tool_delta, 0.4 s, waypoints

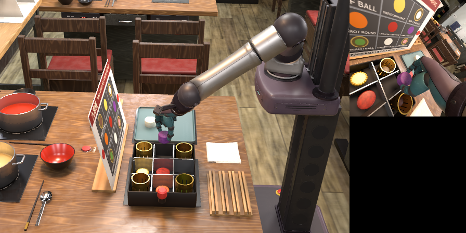R -8 931 1355, 0 100 1, -57 0 82, 24, tips 15 19 124, 15 74 125, 6 43 69, -10 41 62, -22 40 56. Base. Camera 1060, 2 54 84, 100 -3 0

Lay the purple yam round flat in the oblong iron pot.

R509489524501501500486t500504499i500497499m500500501r500500500l500500500
